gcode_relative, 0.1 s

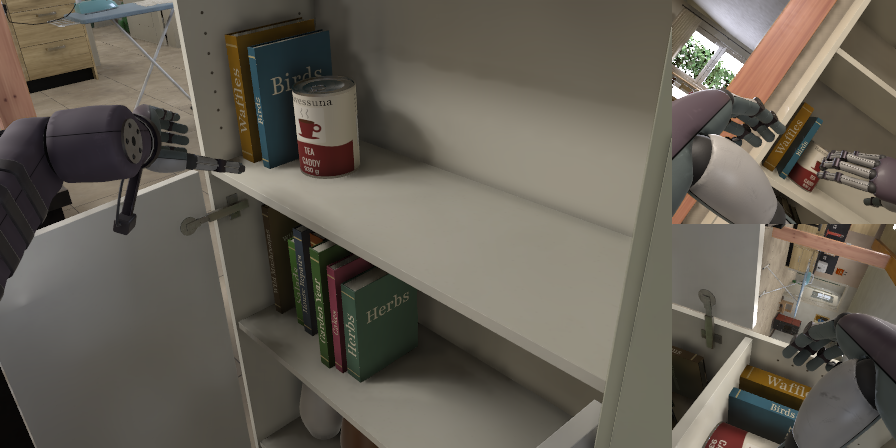R 516 -216 430, 72 -55 -42, 61 80 0, 114, tips 15 -25 137, 21 109 141, 4 109 140, -13 110 136, -28 110 119. L 501 56 422, -13 -99 -4, -90 14 -42, 114, tips 15 24 137, 21 -109 141, 4 -109 141, -13 -110 136, -28 -111 118. Camera -274 -501 753, 87 12 -48, 10 -99 -7

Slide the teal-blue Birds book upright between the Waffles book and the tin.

M2
